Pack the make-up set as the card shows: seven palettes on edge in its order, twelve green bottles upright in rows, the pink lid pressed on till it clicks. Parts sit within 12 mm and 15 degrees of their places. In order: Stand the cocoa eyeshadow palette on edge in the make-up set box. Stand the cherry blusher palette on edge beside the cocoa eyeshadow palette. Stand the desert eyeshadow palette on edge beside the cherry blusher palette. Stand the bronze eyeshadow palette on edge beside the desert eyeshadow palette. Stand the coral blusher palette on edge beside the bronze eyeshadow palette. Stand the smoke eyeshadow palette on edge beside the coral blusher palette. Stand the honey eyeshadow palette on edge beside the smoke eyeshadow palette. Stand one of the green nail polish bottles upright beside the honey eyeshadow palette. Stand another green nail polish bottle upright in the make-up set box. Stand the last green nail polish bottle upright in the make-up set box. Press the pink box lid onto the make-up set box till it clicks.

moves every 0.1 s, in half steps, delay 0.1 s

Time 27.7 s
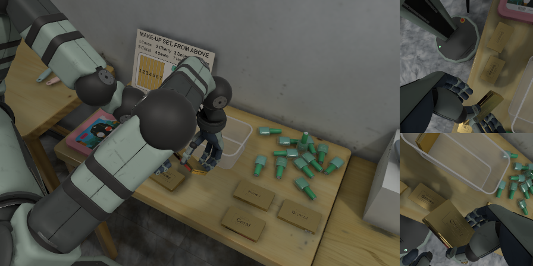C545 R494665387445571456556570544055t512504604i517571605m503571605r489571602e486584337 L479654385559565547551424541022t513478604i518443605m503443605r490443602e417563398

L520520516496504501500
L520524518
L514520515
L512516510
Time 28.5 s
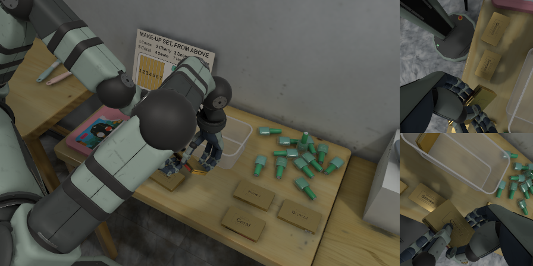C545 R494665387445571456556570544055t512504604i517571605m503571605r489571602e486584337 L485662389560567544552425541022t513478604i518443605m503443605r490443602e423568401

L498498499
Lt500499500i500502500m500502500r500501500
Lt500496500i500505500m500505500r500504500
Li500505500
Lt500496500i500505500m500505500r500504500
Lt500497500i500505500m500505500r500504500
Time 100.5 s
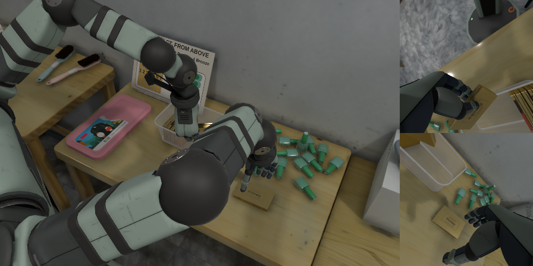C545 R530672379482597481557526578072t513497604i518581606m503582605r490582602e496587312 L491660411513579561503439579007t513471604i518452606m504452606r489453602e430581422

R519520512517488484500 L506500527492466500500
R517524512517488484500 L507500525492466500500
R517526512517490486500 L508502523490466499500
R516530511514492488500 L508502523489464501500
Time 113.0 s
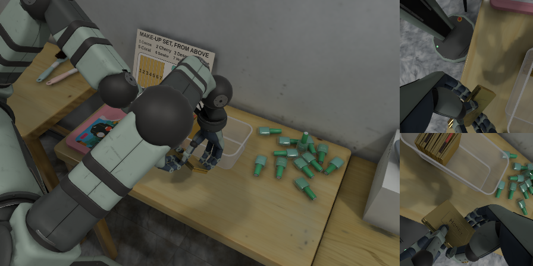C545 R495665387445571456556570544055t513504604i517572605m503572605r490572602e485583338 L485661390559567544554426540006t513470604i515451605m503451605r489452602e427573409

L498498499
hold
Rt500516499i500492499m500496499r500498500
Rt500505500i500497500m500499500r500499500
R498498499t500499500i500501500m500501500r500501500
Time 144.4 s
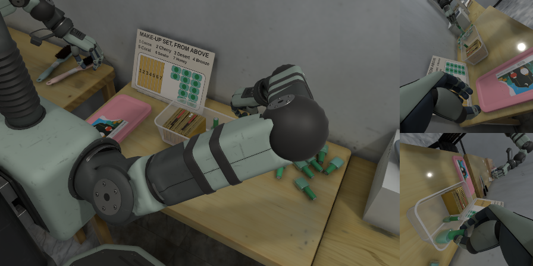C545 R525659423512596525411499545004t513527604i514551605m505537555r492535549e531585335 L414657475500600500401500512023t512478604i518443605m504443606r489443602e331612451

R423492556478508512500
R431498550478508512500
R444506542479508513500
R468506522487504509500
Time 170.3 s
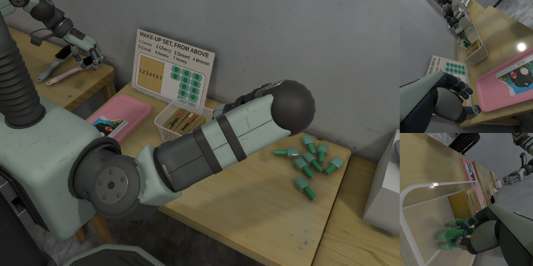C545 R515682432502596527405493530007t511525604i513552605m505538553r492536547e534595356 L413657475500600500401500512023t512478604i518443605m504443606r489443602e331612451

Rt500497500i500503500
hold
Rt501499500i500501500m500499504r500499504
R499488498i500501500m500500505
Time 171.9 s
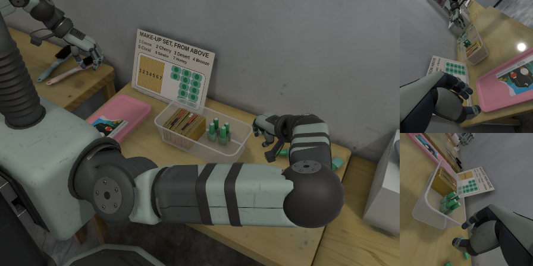C545 R540672411494597524454476586012t512522604i512557605m505537562r492534555e537602320 L414657475500600500401500512023t512478604i518443605m504443606r489443602e331612451

R560502447497558522500e486576427
R559502449497558522500e486604435
R559504449496558522500e481606451
R560504447494558521500e477578464
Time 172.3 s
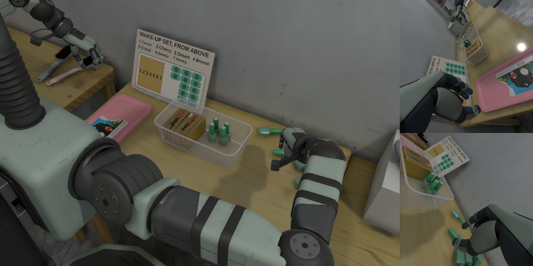C545 R554673400489596526501474597012t512522604i512557605m505537562r492534555e534620303 L414657475500600500401500512023t512478604i518443605m504443606r489443602e331612451

R560502447494558519500e481548473
R557506448496560520500e484530478
R551512455496560522500e484524483
R543522463496560522500
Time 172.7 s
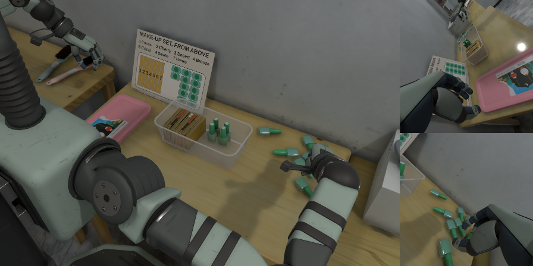C545 R567675389485595528546482587012t512522604i512557605m505537562r492534555e529634296 L414656475500600500401500512023t512478604i518443605m504443606r489443602e331612451

R534534471496558520500
R520544481496558520500
R509550492496560520500
R501540498495546515500
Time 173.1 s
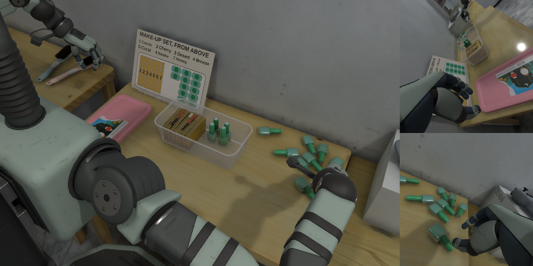C545 R573683384483593532581495558012t512522604i512557605m505537562r492534555e528637295 L414657475500600500401500512023t512478604i518443605m504443606r489443602e331612451

R498518499498522508500
hold
R499500498
hold
R499508498
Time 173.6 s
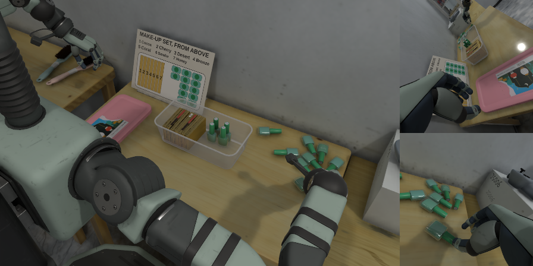C545 R573687384483593534590500545012t512522604i512557605m505537562r492534555e529635296 L414657475500600500401500512023t512478604i518443605m504443606r489443602e331612451

R500522500
R500530500
R500530500501502498500
R501528498
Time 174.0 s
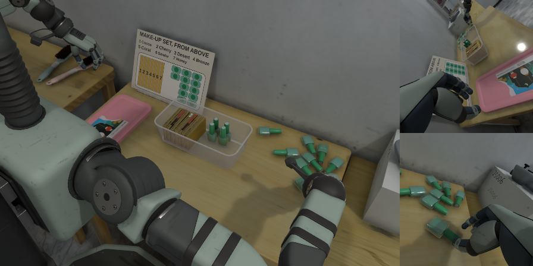C545 R573691384483593533589500545012t512522604i512557605m505537562r492534555e529635296 L414657475500600500401500512023t512478604i518443605m504443606r489443602e331612451

R499524498
R498516499
hold
R499500498
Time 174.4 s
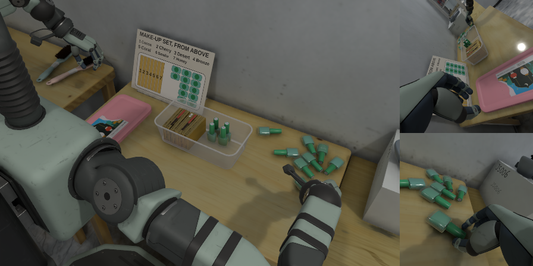C545 R574697384484593534590499544012t512522604i512557605m505537562r492534555e529635296 L414657475500600500401500512023t512478604i518443605m504443606r489443602e331612451

R499500498
Rt500499500
Rt500503500i500496500
Rt500504500i501495500
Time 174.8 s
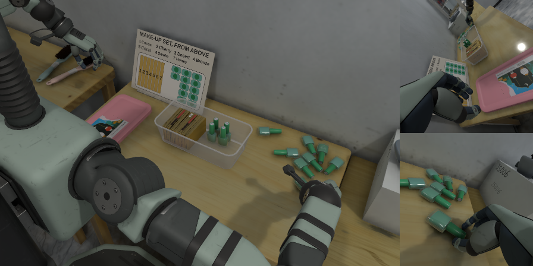C545 R574697384484593534590499544012t513522604i512557605m505537562r492534555e529634296 L414657475500600500401500512023t512478604i518443605m504443606r489443602e331612451

Ri501494500
Rt500504500i501494500
Rt499504500i500495500
Rt499504500
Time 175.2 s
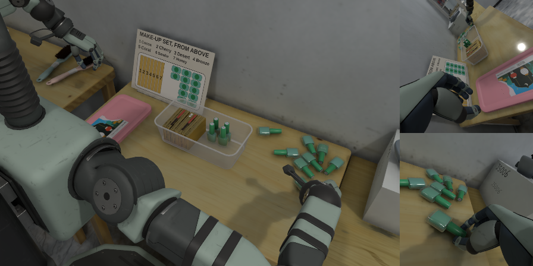C545 R574697384484593534590499544007t513525604i513552606m505537562r492534555e529634296 L414657475500600500401500512023t512478604i518443605m504443606r489443602e331612451

Rt500501499i500499499
Rt500501499m500500499
Ri500499499r500500499
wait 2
R497482503
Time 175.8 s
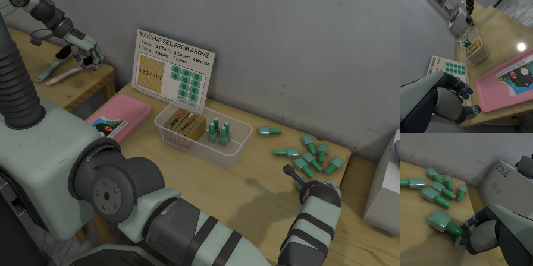C545 R574697384484593534590499544006t513525604i513551605m505537561r492534554e529634296 L414657475500600500401500512023t512478604i518443605m504443606r489443602e331612451

R493464508
R489456516
R487458521
R486462527
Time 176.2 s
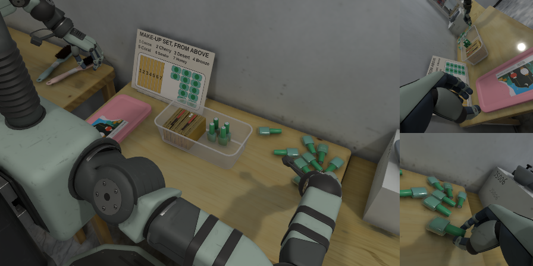C545 R572690387484593534590499544006t513525604i513551605m505537561r492534554e530633297 L414657475500600500401500512023t512478604i518443605m504443606r489443602e331612451

R483468530
R488480519
hold
hold
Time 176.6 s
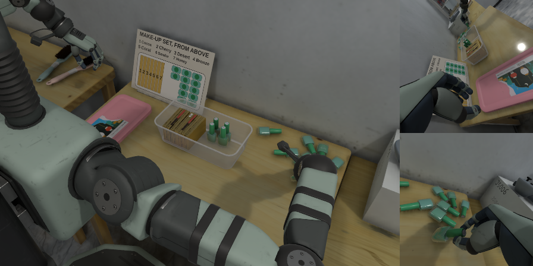C545 R570685392484593534590500544006t513525604i513551605m505537561r492534554e533626301 L414657475500600500401500512023t512478604i518443605m504443606r489443602e331612451

hold
R499496498t500505499i501495499m500500499r500500499
R498490499t500506499i501494499m500500497r500500498
R498464499t500506499
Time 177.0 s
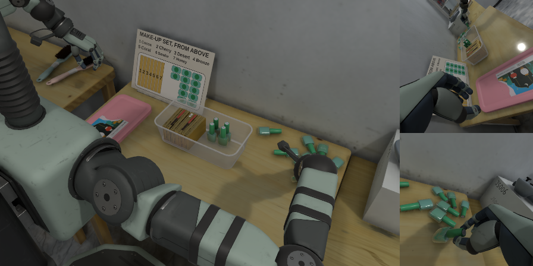C545 R570685392484593534590500544005t513526604i513550605m505537561r492534554e533626300 L414657475500600500401500512023t512478604i518443605m504443606r489443602e331612451

R498438499501496498500t501506498m500500497r500500498
R498432499500476492500t501507498i501494498m500500497r500500498
R496438499498456485500r500500498
R493442502499448483500i501493498m500500498r500501498
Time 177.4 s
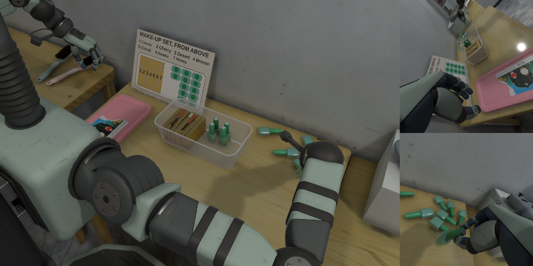C545 R570673392484593532584496554004t513527604i513549605m505537557r492534551e532627300 L414657475500600500401500512023t512478604i518443605m504443606r489443602e331612451

R485442508499446481500
R470450516498446480500
R458462523498446480500 L498500499
R443478531499444481500
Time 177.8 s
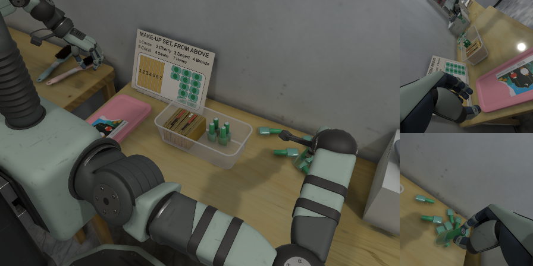C545 R565662395486596524554487583004t513527604i513549606m506537556r492535549e532625300 L414657475500600500401500512023t512478604i518443605m504443606r489443602e331612451

R432488538499444481500
R427494541499446481500
R427494541499446481500m500500499r500500499e511466526
R427496541499446481500
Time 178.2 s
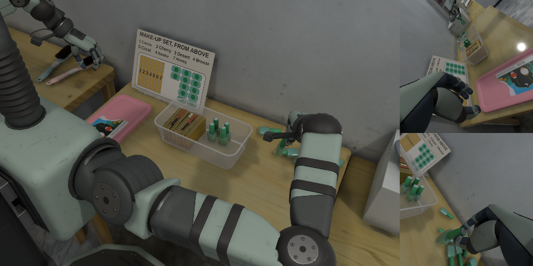C545 R551659403492598519513482597004t513527604i513549606m506537556r492535549e534618304 L414657475500600500401500512023t512478604i518443605m504443606r489443602e331612451

R427496543499446481500
R427494541499446481500
R428496539499446481500
R427494541499446481500
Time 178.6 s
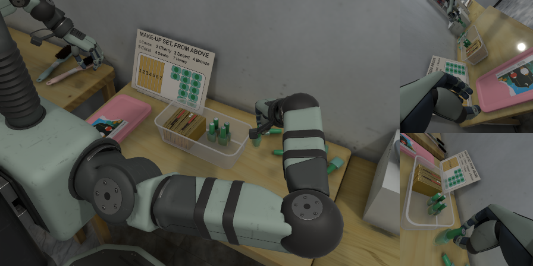C545 R535659412499599516470484594004t513527604i513549606m506537555r492535549e536609312 L414657475500600500401500512023t512478604i518443605m504443606r489443602e331612451

R427494541499446481500
R430496539499446481500
R433498536499446481500
R438504532499446481500
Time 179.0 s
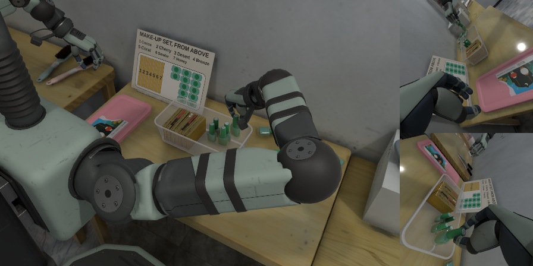C545 R520658421507598517433492574004t513527604i513549606m506537555r492535549e536598326 L414657475500600500401500512023t512478604i518443605m504443606r489443602e331612451

R448508526499450481500
R471506514501468490500
R491502503
hold
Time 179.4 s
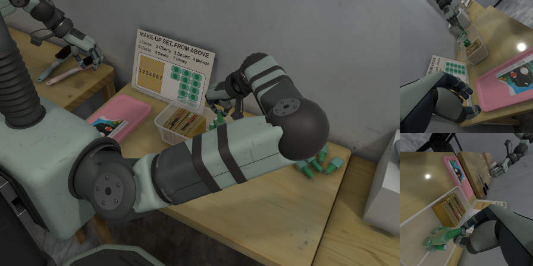C545 R511660426511597519414500551004t513527604i513549606m506537555r492535549e534591339 L413657475500600500401500512023t512478604i518443605m504443606r489443602e331612451

hold
hold
hold
hold
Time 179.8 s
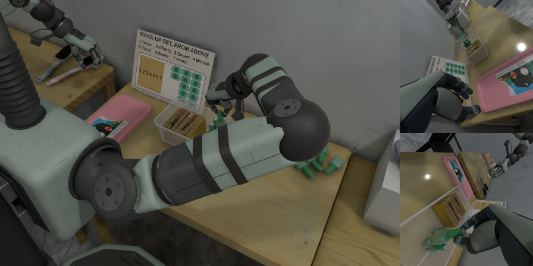C545 R511660426511597520414500551004t513527604i513549606m506537555r492535549e534591339 L414657475500600500401500512023t512478604i518443605m504443606r489443602e331612451

hold
hold
R504504501498502512500
R507514504496502522500
R506530502497502518500
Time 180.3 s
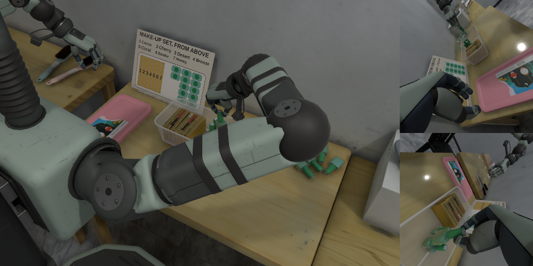C545 R512660426508598519414497552004t513527604i513549606m506537555r492535549e535592340 L413657475500600500401500512023t512478604i518443605m504443606r489443602e331612451

R502542499
R501546498499500502500
R499548498
R499548498
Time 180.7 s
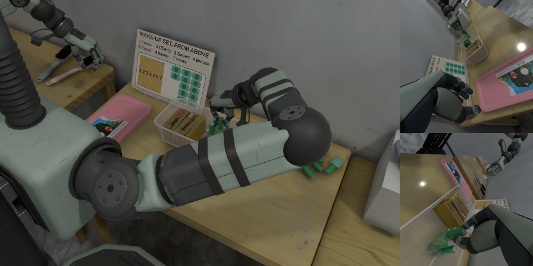C545 R512669427500599517415491552004t513527604i513549606m506537555r492535549e537597342 L414657475500600500401500512023t512478604i518443605m504443606r489443602e331612451

R501548498
R501540504
R500528508
R498518506
